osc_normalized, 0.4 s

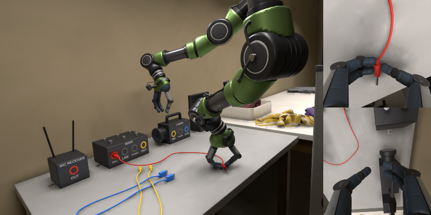R 556 67 189, 0 0 -100, 100 0 0, 27, tips 0 -23 146, 12 21 146, -12 21 146. L 224 94 -1, 0 -1 -100, -65 -76 0, 9, tips 0 15 128, 12 -10 131, -12 -12 130. Base. Camera -209 768 385, 73 -66 -18, -68 -73 -7

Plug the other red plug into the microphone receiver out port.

[0.000, 0.000, 0.000, 0.000, 0.000, 0.000, 0.57, 0.000, 0.000, 0.000, 0.000, 0.000, 0.000, 0.000, 0.000, 0.000, 0.000, 0.000, 0.000, 0.000, 0.000, 0.000, 1.00, 0.000, -0.095, -0.059, 0.000, 0.047, -0.041, 0.000, 0.080, -0.040, 0.000, 0.000, 0.000]
